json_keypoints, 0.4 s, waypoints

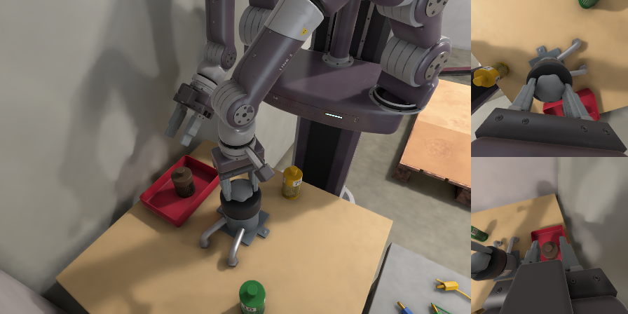R 411 -227 181, 78 -9 -62, -10 -99 2, 40. L 439 -32 133, 0 0 -100, 81 -58 0, 53. Base. Camera 758 195 625, -57 -42 -71, -54 84 -5
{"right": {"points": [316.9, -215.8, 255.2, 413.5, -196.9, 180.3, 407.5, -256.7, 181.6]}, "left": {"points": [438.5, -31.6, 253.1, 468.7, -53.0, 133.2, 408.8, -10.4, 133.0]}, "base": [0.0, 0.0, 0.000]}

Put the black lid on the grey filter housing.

{"right": {"points": [317.1, -215.9, 255.3, 413.6, -196.9, 180.4, 407.7, -256.7, 181.7]}, "left": {"points": [438.0, -31.1, 252.0, 440.5, -64.4, 132.5, 436.5, -1.0, 131.6]}, "base": [-0.2, 0.0, 0.000]}
